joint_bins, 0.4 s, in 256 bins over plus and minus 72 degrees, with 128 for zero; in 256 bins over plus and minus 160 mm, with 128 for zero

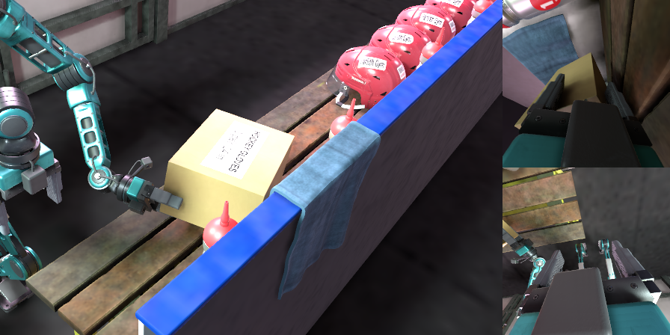R joints 92 8 -80 72 -92 101 -116, 499 5 845, 0 0 -100, 0 -100 0, 94. L joints 9 40 -46 79 -73 -52 10, 527 371 591, 95 32 -3, -16 42 -89, 79. Torso joints 20. Camera 1118 -333 1577, -38 64 -67, 78 60 14

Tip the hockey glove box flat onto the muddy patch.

128 128 128 128 128 128 128 255 130 124 126 135 152 130 102 212 127
